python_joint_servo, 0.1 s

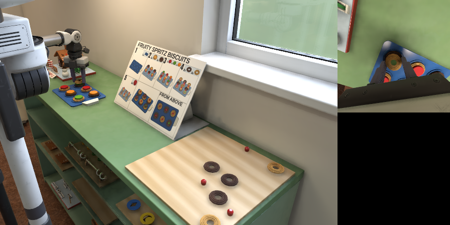R joints -83 90 92 77 90 88 157, 672 426 41, 0 0 -100, 48 -88 0, 42. Torso joints 618. Camera -80 -787 560, 69 56 -46, 64 -77 0
arm.servo_j([-1.453, 1.569, 1.604, 1.350, 1.569, 1.538, 2.747])
arm.gripper.move(0.042)
torso.move(0.618)

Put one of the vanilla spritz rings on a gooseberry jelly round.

arm.gripper.move(0.060)
